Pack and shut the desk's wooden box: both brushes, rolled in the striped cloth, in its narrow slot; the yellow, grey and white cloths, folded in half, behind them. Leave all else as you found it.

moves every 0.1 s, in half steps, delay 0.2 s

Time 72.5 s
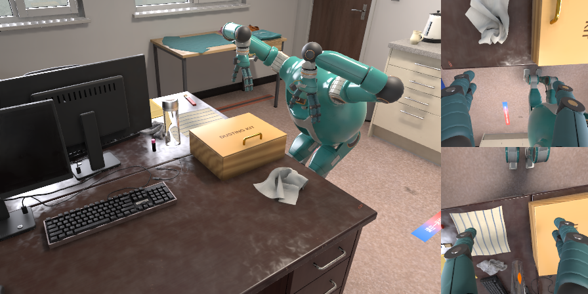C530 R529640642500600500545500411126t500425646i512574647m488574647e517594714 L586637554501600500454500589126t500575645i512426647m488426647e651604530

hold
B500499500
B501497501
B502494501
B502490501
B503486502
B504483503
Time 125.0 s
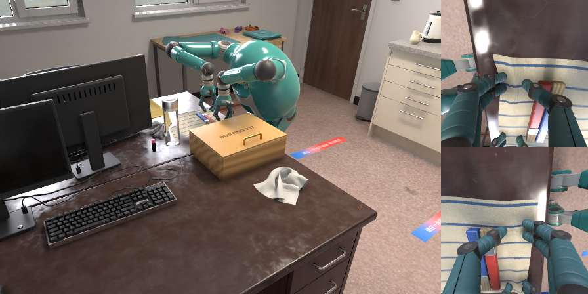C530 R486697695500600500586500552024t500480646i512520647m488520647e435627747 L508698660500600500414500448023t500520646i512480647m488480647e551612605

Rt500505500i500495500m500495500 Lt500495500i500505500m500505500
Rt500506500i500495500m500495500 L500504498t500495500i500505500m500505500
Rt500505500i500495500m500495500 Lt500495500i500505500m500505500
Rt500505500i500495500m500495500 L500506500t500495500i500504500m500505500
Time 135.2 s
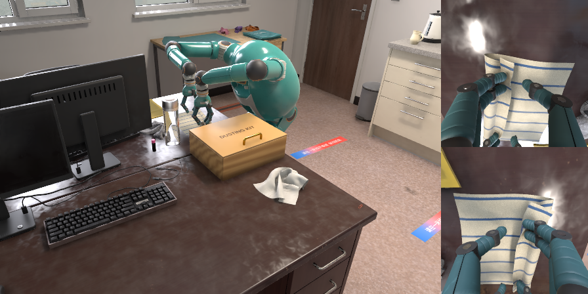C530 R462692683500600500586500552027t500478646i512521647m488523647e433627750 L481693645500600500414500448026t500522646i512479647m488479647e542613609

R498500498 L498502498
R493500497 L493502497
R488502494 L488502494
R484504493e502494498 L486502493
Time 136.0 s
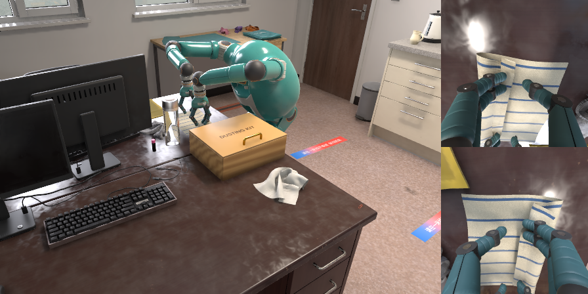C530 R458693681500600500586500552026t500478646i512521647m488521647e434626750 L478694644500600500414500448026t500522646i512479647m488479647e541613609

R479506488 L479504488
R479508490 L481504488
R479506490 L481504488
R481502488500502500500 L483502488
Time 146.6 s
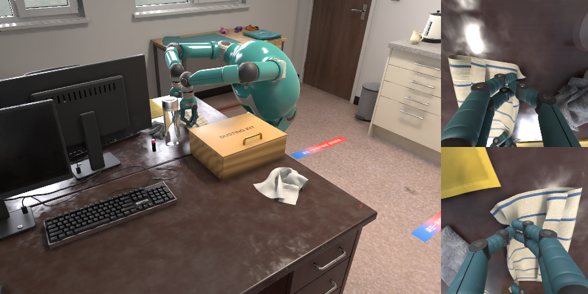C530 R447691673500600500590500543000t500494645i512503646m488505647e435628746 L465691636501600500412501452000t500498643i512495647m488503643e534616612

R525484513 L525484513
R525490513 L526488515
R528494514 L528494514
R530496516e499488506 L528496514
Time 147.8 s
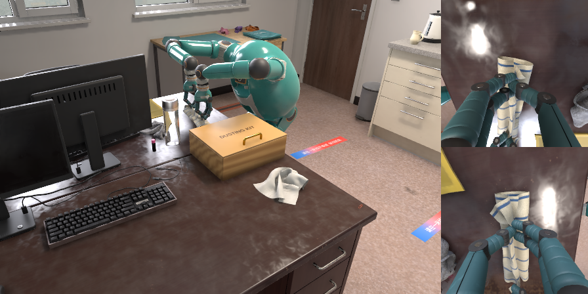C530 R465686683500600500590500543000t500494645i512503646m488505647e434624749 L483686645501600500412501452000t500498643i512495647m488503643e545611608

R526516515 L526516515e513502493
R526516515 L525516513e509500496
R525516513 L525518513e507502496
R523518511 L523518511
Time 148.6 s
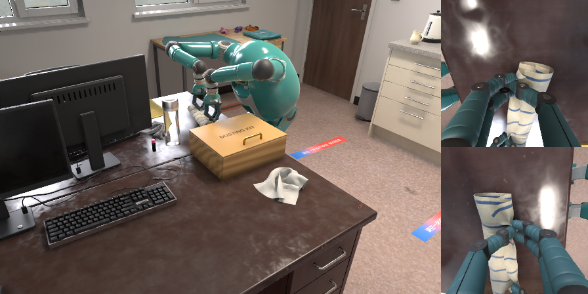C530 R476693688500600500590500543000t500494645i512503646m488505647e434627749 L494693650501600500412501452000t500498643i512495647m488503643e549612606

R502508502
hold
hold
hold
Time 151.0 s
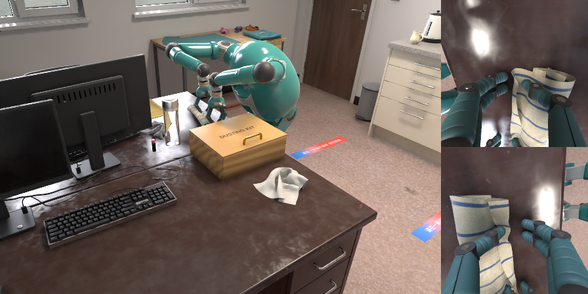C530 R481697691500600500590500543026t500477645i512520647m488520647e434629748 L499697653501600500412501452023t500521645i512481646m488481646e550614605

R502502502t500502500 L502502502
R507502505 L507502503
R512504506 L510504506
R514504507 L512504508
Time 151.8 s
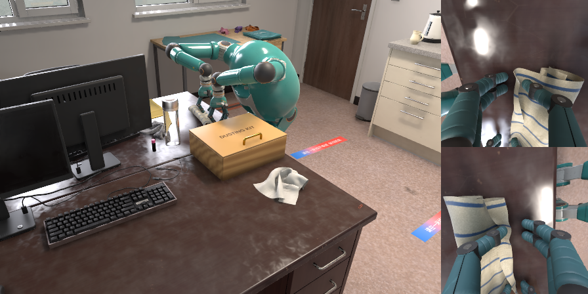C530 R484697693500600500590500543024t500479645i512520647m488520647e434629747 L502698655501600500412500452023t500521645i512481646m488481646e551614605

R519506510 L518502508
R516504509 L516502507e504496499
R514500507t500501500 L513498505e506492499
R512496506 L513492505e506492501
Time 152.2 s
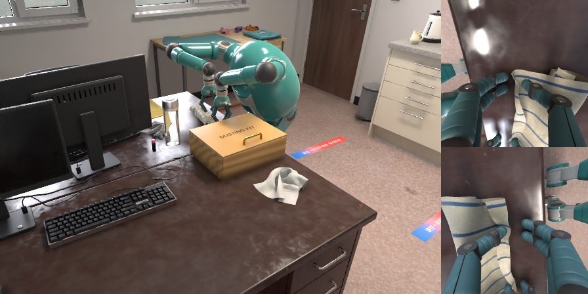C530 R488697695500600500590500543024t500479646i512520647m488520647e435629746 L506698657501600500412500452022t500520645i512481646m488481646e553614604

R510488506 L511486504e510488500
R509480504 L508482500e516490496
R507480503 L508480498e514492499
R504484501t500500499 L506482499
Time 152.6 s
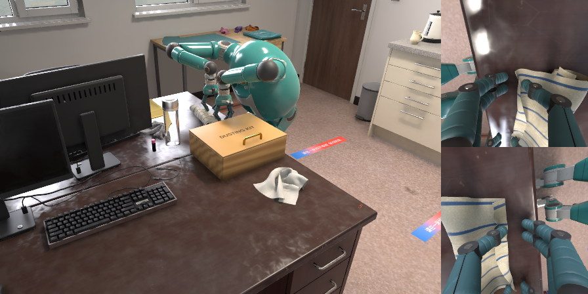C530 R490695696500600500590500543024t500479646i512520647m488520647e435628745 L509696657501600500412501452022t500520645i512481646m488481646e554612604

R502488502 L502486500
R500490502t500499500 L502492500
hold
hold
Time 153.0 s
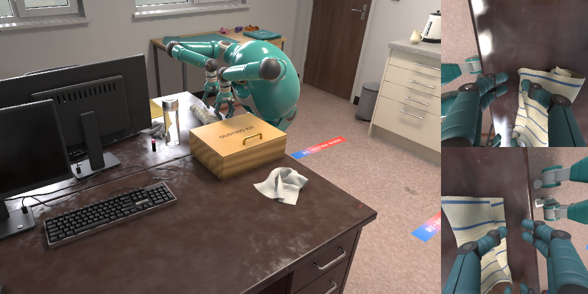C530 R491692696500600500590499543023t500480645i512520647m488520647e436626745 L510692657501600500412501452022t500520645i512481646m488481646e556610604

hold
R497496503i500501500m500501500 L496496499t500501500i500499500m500499500
R495490507t500498500i500503500m500503500 L494492499t500504500i500496500m500496500
R491480514 L491488498
R488474521t500497500i500503500m500503500 L489484498t500504500i500496500m500496500
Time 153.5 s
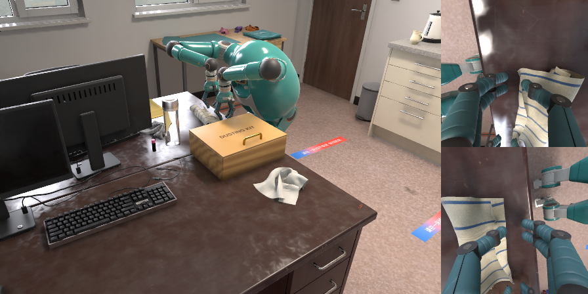C530 R491691697500600500590499543025t500479646i512520647m488520647e436625745 L510692657501600500412501452022t500520645i512481646m488481646e557610604

R485470524t500496500i500503500m500504500 L485480497t500505500i500495500m500495500
R483466524i500503500 L481480498
R483466524t500495500i500504500m500504500 L480484501t500506500i500493500m500493500
R483468524500502500500t500497500m500503500 L478488501t500504500i500496500m500496500
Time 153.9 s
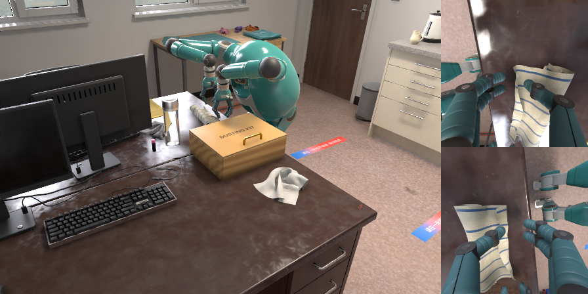C530 R488686701500600500590500543031t500475646i512524647m488523647e434622751 L507688656501600500412501452032t500525645i512476646m488476646e556609605

R481470523500512500500t500495500i500506500m500506500 L478492501t500506500i500494500m500494500
R480470519500522500500t500497500i500503500m500503500 L476494501500502502500
R479472517502526500500t500494500i500506500m500506500e500472535 L473496506500504502500t500505500i500495500m500495500
R477472516502526500500t500497500i500503500m500503500e501476533 L471498509500504500500t500504500i500496500m500496500
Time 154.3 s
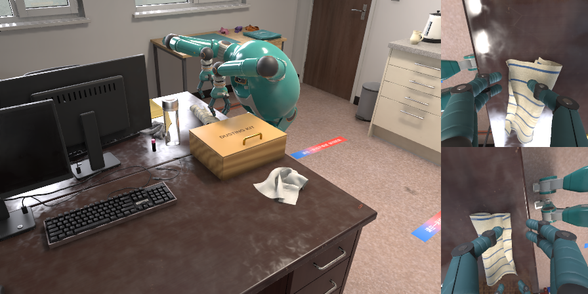C530 R484678706500600500592500540040t500471646i512528647m488528647e433618759 L503685657501600500412501452044t500531645i512470646m488470646e553608606

R477474516500526500500t500493500i500507500m500507500 L471498509500504500500t500504500i500495500m500495500
R474476514500528500500t500497500i500503500m500503500 L470498511500504500500t500504500i500496500
R474476512500528500500t500492500i500508500m500508500 L470498513500504500500t500504500i500496500m500496500
R474476512500526500500t500497500i500504500m500504500 L470498511t500504500i500496500m500496500
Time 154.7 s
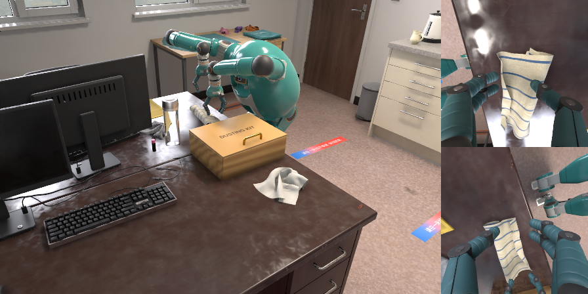C530 R480672710501600500598499521051t500466646i512533647m488533647e432613767 L496685658501600500411501454054t500536645i512465646m488465646e548608608

R476476512500526500500t500492500i500508500m500508500 L470498511500504502500t500504500i500496500m500496500
R476476510500528500500t500497500i500504500m500504500 L472498513t500504500i500496500m500496500
R475476508500528502500t500492500i500508500m500508500 L474498512500504500500t500504500i500496500m500496500e478494513
R477476507500526500500t500496500i500504500m500504500 L478500511500504500500t500504500i500496500m500496500
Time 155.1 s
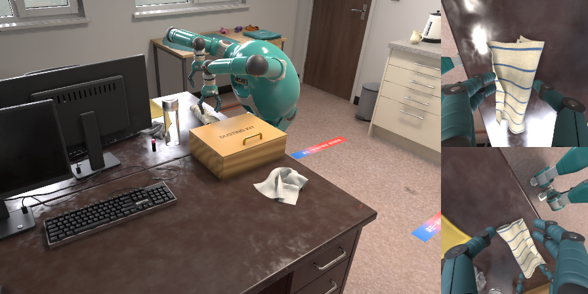C530 R474667712501600500600499500064t500459646i512540647m488540647e433611774 L490684661500600500410500457063t500541645i512461646m488461646e542608610

R479476507500526500500t500492500i500508500m500508500 L479500509
R481474506500526500500t500496500i500504500m500504500e508482517 L481502506t500502500i500497500m500497500
R480476504500526500500t500492500i500509500m500509500 L483506506
R480478504500528500500t500496500i500504500m500504500 L485508507t500502500i500498500m500498500
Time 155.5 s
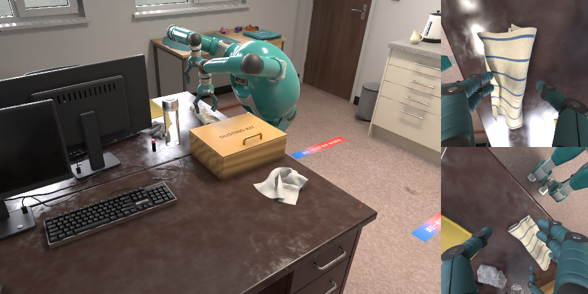C530 R469662714501600499598499479077t500452646i512547647m488547647e433609779 L484684663500600500409500459072t500545645i512456646m488457646e537608613

R480478504502528500500t500491499i500509499m500509499 L487510507
R482476504502526500500t500497499i500503499m500503499 L487512505m500498500
R484480502500524502500t500492500i500508500m500508500 L489512505t500501500i500499500
R488484501500520502500t500498500i500502500m500502500 L493510504
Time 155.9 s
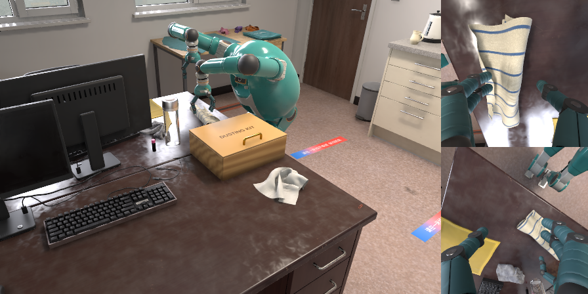C530 R465656715501600500591499459092t500445646i512554647m488554647e435606783 L481686665500600500409500459076t500547645i512454646m488455646e533609615

R490488502500514500500t500494500i500506500m500506500 L495508503
R494492501500510500500 L496506501
R498496498
R500498498i500501500m500501500 L500500500
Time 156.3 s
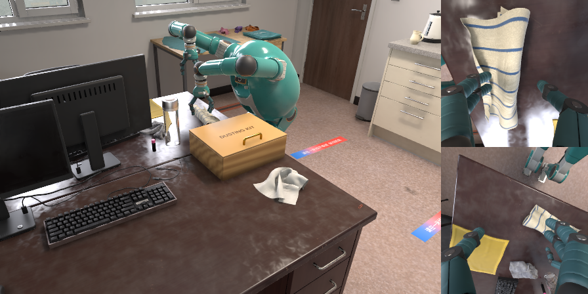C530 R462653716500600500584500446104t500439646i512560647m488560647e435605784 L479688665500600500409500459077t500548645i512454646m488453646e531610616

hold
hold
L502502502500502500500t500499500i500501500m500501500
L504504501t500497500i500503500m500504500
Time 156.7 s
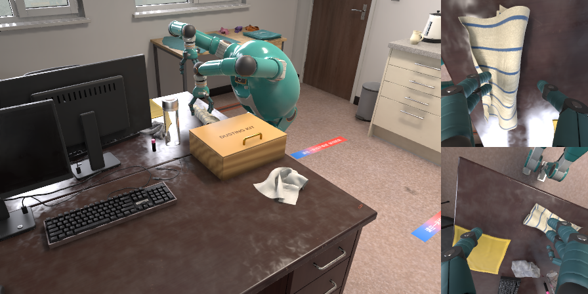C530 R461652716500600500583500444110t500436645i512563647m488563647e435604784 L479688665500600500409500459077t500548645i512454646m488453646e531610616

L507508503500502500500t500492500i500506500m500506500
L507512505500502500500t500498500i500503500m500503500
L507516505500504500500t500497500i500503500m500503500
L505516503t500488498i500510499m500511499
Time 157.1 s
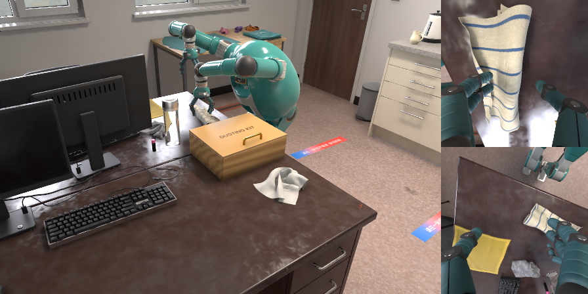C530 R461652716500600500583500444110t500436645i512563647m488563647e435604784 L480690666500600500408500460069t500543645i512457646m488457646e531611616

L502518502t500496500i500504500m500504500
L502520500t500489499i500509500m500509500
L500520500t500504501i500497501m500497501
L500520500
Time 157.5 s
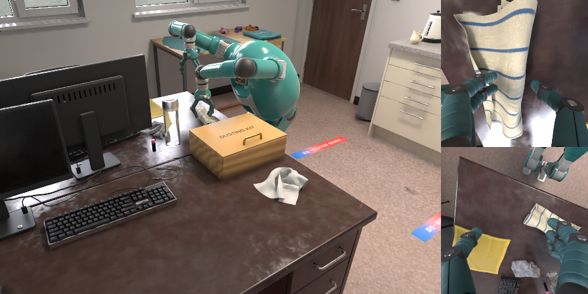C530 R461652716500600500583500444110t500436645i512563647m488563647e435604784 L481693666500600500408500462056t500536645i512463646m488464646e531612615

L500516500
L500510500t500503500
hold
L500502500
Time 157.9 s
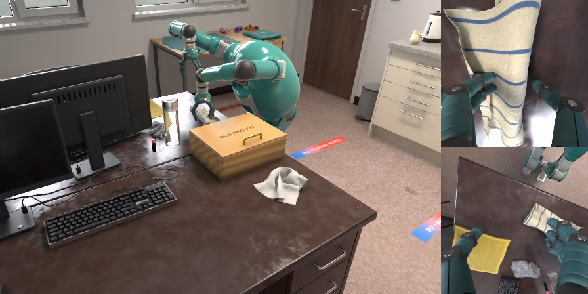C530 R461652716500600500583500444110t500436645i512563647m488563647e435604784 L481697666500600500408500462061t500539646i512461647m488461647e530615615

hold
hold
hold
Lt500496500i500504500m500504500
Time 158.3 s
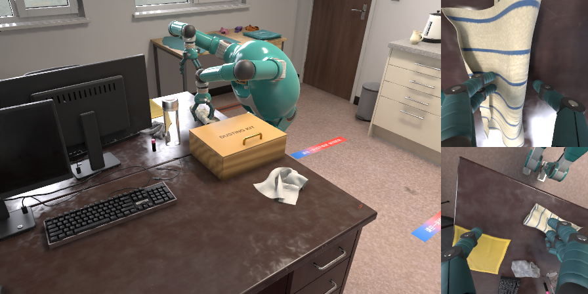C530 R461652716500600500583500444110t500436645i512563647m488563647e435604784 L481697666500600500408500462062t500540645i512461647m488461647e530615615

Lt500495500i500505500m500505500
Lt500495500m500505500
Lt500495500i500505500m500505500
Lt500495500i500505500m500505500
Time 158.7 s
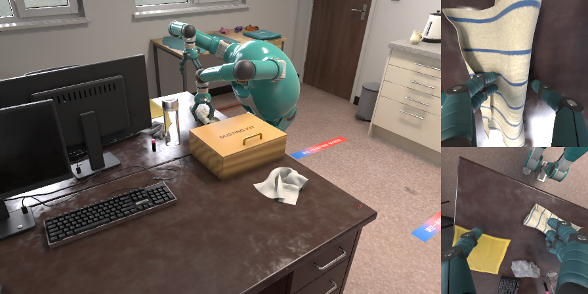C530 R461652716500600500583500444110t500436645i512563647m488563647e435604784 L481698666500600500408500462056t500537646i512464647m488465647e530615615

Lt500495500i500505500m500505500
Lt500495500i500506500m500505500
Lt500495500i500506500m500506500
Lt500495500i500506500m500506500
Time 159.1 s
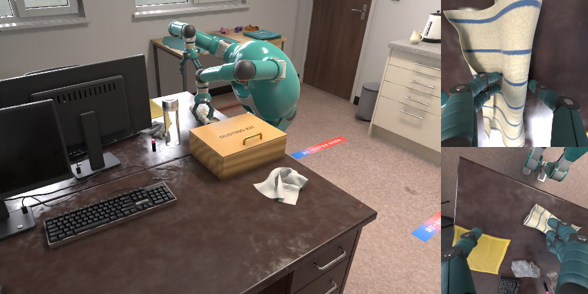C530 R461652716500600500583500444110t500436645i512563647m488563647e435604784 L481698666500600500408500462045t500531646i512469647m488469647e530615615

Lt500495500i500506500m500506500
Lt500495500i500506500m500506500
Lt500495500i500506500m500506500
Lt500495500i500506500m500506500
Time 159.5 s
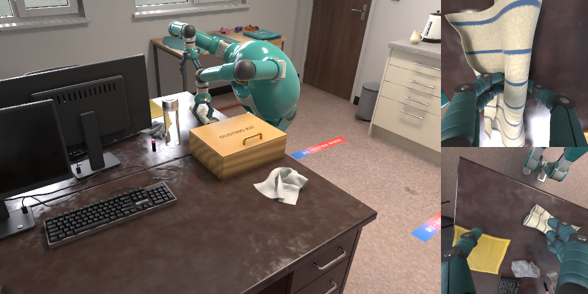C530 R461652716500600500583500444110t500436645i512563647m488563647e435604784 L481698666500600500408500462033t500525646i512475647m488476647e530615615

Lt500495500i500506500m500506500
Lt500494499i500507499m500506499
Lt500498499i500508499m500507499
Li500503499
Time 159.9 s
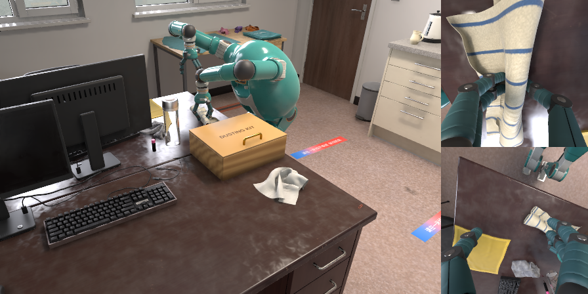C530 R461652716500600500583500444110t500436645i512563647m488563647e435604784 L481697666500600500408500462026t500522646i512478648m488481647e530615615

Lm500507499
Lt500497499i500504499m500502499
Lt500490497i500509497m500507497
Lt500483494i500514495m500513495
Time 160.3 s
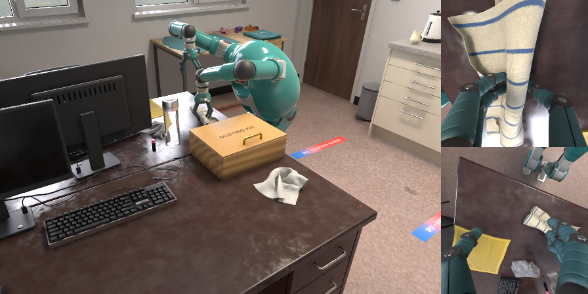C530 R461652716500600500583500444110t500436645i512563647m488563647e435604784 L481697666500600500408500462026t500524646i512480647m488483648e530615615

Lt500478491i500518493m500517493
hold
hold
hold
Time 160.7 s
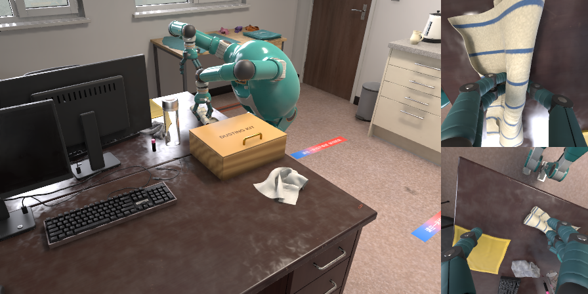C530 R461652716500600500583500444110t500436645i512563647m488563647e435604784 L481697666500600500408500462024t500522645i512481647m488482647e530615615

hold
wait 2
L500494500
L500484500
L500472500
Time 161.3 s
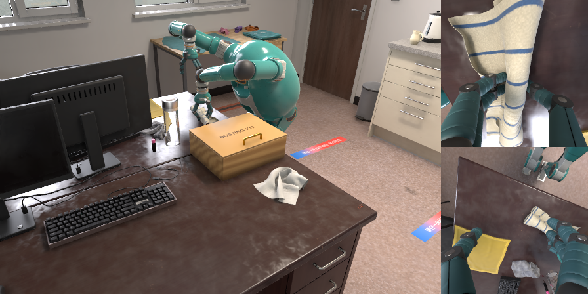C530 R461652716500600500583500444110t500436645i512563647m488563647e435604784 L481697666500600500408500462023t500522645i512481647m488482647e530615615

L502462500e511474502
L504454499500498500500
L503448497500494500500
L503446497500490500500
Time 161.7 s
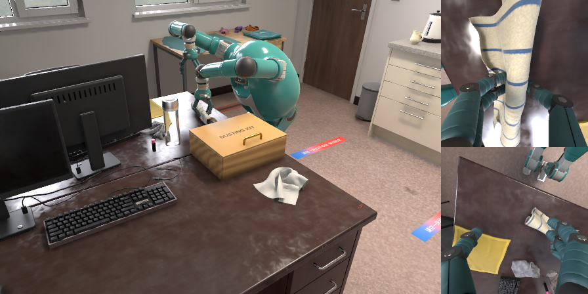C530 R461652716500600500583500444110t500436645i512563647m488563647e435604784 L481690666500600500408500462023t500522645i512482647m488482647e531612615

L503446497500484500500
L505446497500482500500
L507448496500482500500
L507454496500484500500
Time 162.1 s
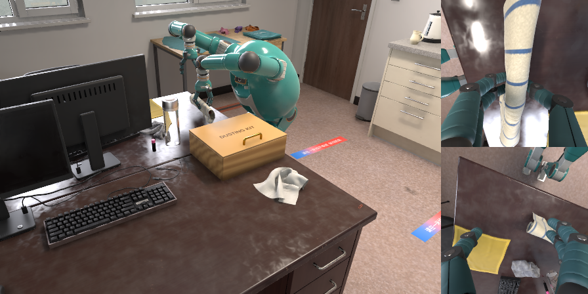C530 R461652716500600500583500444110t500436645i512563647m488563647e435604784 L482679666500600500412500453023t500522645i512482647m488483647e535606615

L505460497500486500500
L503470497502490498500
L503478497500492498500
L502488498500496500500e507488503
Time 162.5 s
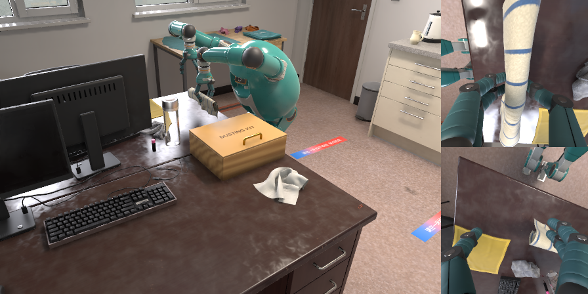C530 R461652716500600500583500444110t500436645i512563647m488563647e435604784 L483669665500600500418500443023t500522645i512482647m488483647e538601615

hold
hold
hold
hold
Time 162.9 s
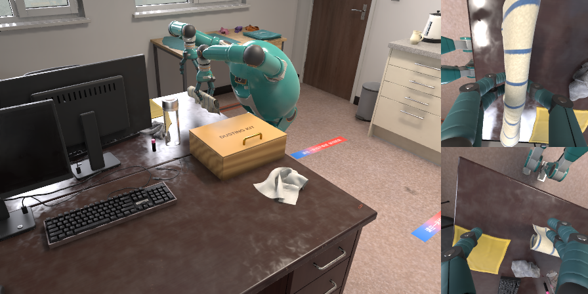C530 R461652716500600500583500444110t500436645i512563647m488563647e435604784 L484667664500600500419500441023t500522645i512482647m488483647e539599616

L500500502
hold
hold
L500500500
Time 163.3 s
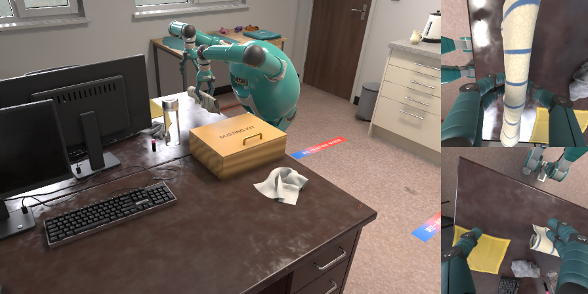C530 R461652716500600500583500444110t500436645i512563647m488563647e435604784 L484667665500600500419500441023t500522645i512482647m488483647e539599616

hold
hold
hold
hold
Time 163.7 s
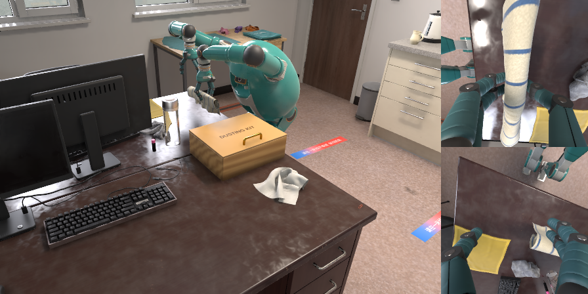C530 R461652716500600500583500444110t500436645i512563647m488563647e435604784 L484667665500600500419500441023t500522645i512482647m488483647e539599616

hold
hold
R499498496500502500500 L503494497500496500500
R500496490500504500500 L507486494500490500500
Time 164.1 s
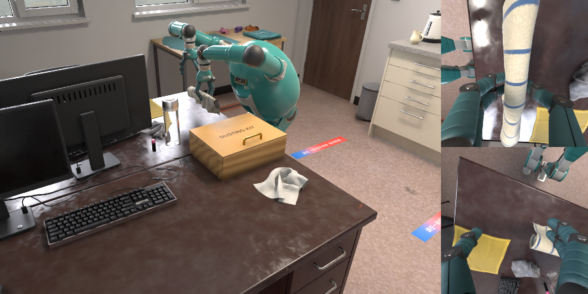C530 R461652716500600500583500444110t500436645i512563647m488563647e435604784 L484667665500600500419500441023t500522645i512482647m488483647e539599616

R500492482500506500500 L510476490500484500500
R501490477500508500500 L515468486500480500500
R502488471500510500500e504484474 L519462483500476500500
R501486469500512500500e505484470 L522458481500472500500
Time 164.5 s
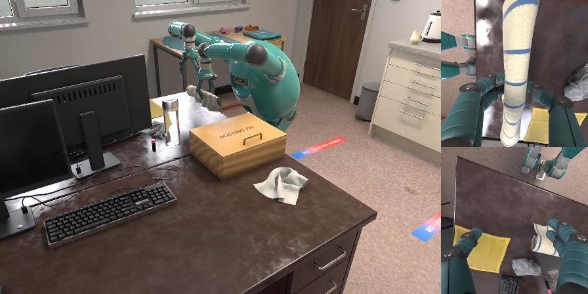C530 R461651713500600500581500441110t500436645i512563647m488563647e435604782 L485663663500600500425500434023t500522645i512482647m488483647e542598615

R501484467500512500500 L522458479500470500500
R501488467500510500500 L522460479500468500500
R503488469500510500500 L522462479500468500500
R504488470498512500500 L522464481500470500500
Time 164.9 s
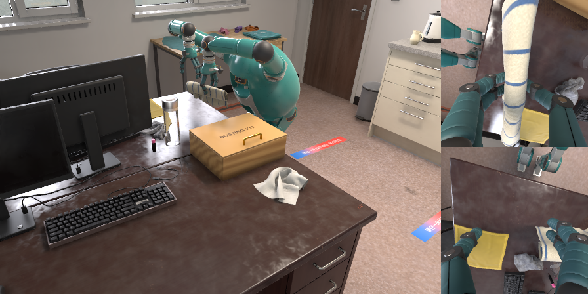C530 R461648706501600500575500434110t500436645i512563647m488563647e436601775 L490654659500600500441500420023t500522645i512482647m488483647e549594614

R504490472498512500500 L522468479500470500500
R504492472500512500500 L522474479502470498500e526506488
R504494474500510500500 L521478477500470498500
R507494476500508500500 L521480477500470500500
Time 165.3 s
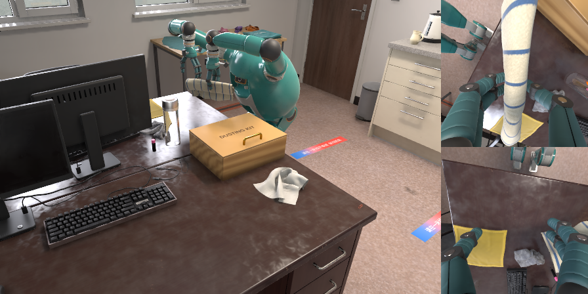C530 R462645699501600500569499428110t500436645i512563647m488563647e437600769 L495647654500600500461500408023t500522645i512481647m488483647e556592613

R507494476500508500500 L522482479500470500500
R507496478500506502500 L524484478500470500500
R505496478500504502500 L523484476500470500500
R507496478500504500500 L521486477500470500500
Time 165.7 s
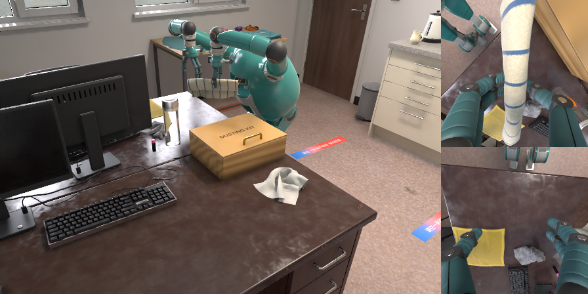C530 R464644694501600500564500424110t500436645i512563647m488563647e438599763 L500643649500600500483500401023t500522645i512481647m488483647e562593611

R507496478498506500500 L521486477500470500500
R507496478498504500500 L521486477500470498500m500516494e523512491
R508496480500504500500 L523488476500468500500e523514491
R508498480500506500500 L523490476500468500500
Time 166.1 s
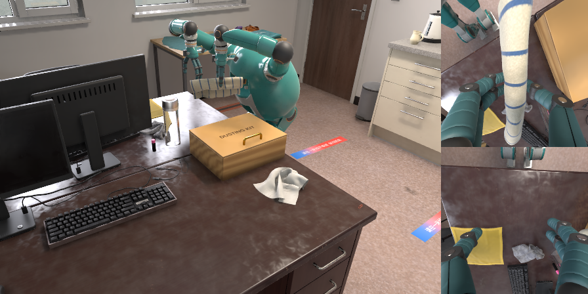C530 R465643689500600500562500421110t500436645i512563647m488563647e440598758 L505639644500600500506500400023t500522645i512481647m488483647e569593609

R506498480500506500500 L523490476500470500500
R506498482500504500500 L521490477500470500500
R508498482500504500500 L521492475500470500500
R508498482500504500500e509494486 L521494475500470500500
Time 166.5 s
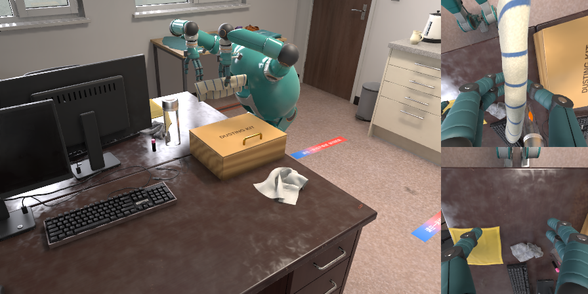C530 R466642685500600500559500419110t500436645i512563647m488563647e442597753 L510637639500600500530500405023t500522645i512481647m488484647e575596608

R507498486500504500500e510490490 L521496477500474500500
R506498488500504500500 L516496482500478500500
R504500491 L511498487500484500500
R501500496500502500500 L508500490500488498500
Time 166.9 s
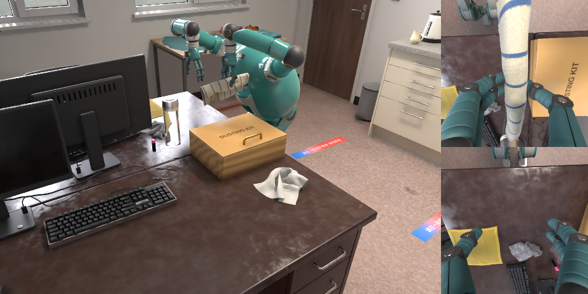C530 R468642681500600500556500417110t500436645i512563647m488563647e444596750 L515636634499600500549500413023t500522645i512481647m488484647e581598607

R500500498 L505500495
L502500500500498500500
L500500500
hold
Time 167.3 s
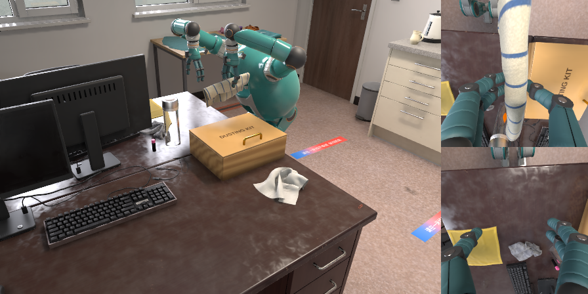C530 R468642680500600500555500417110t500436645i512563647m488563647e444596749 L516636632500600500556500417023t500522645i512481647m488484647e583598607

hold
hold
hold
Ri500501500m500501500
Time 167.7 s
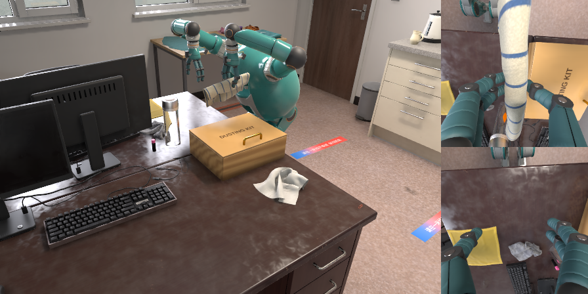C530 R468642680500600500555500417110t500436645i512563647m488563647e444596749 L516636632500600500556500417023t500522645i512481647m488484647e583598607

Rt500497500i500504500m500504500
Rt500493500i500507500m500507500
Rt500491500i500509500m500509500
Ri500507500m500507500
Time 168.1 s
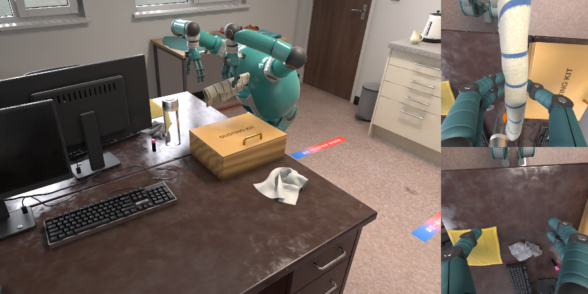C530 R468642680500600500555500417115t500434645i512565647m488565647e444596749 L516636632500600500556500417023t500522645i512481647m488484647e583598607

Rt500496500
hold
hold
hold
hold
